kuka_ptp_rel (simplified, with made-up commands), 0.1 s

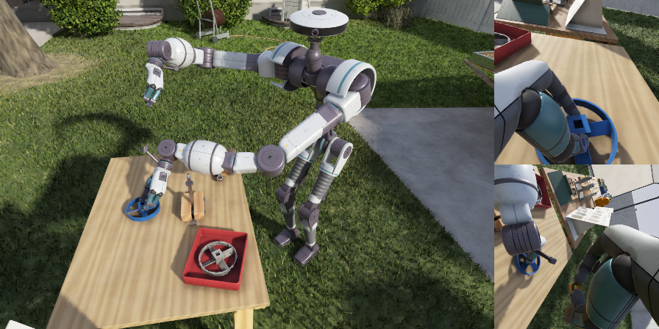R joints 102 66 -62 103 93 -56 -49, 780 -328 1242, 57 -9 -82, 28 96 9, 5, tips 25 39 133, 28 72 136, 9 56 78. L joints 82 -3 -67 57 0 -90 141, 949 -111 919, 62 -16 -77, -25 -97 0, 13, tips 21 -34 153, 23 -81 154, 9 -54 86. Torso joints 491. Base. Camera 1174 859 1786, -51 -63 -59, -78 62 1

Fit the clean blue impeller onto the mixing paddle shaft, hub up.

R: PTP_REL {A1 0.07, A2 -0.02, A3 0.03, A4 -0.03, A5 0.01, A6 -0.05, A7 0.00}
R: GRIP(0.0)
L: PTP_REL {A1 1.22, A2 0.41, A3 -1.52, A4 0.37, A5 1.90, A6 -0.36, A7 0.69}
L: GRIP(0.0)
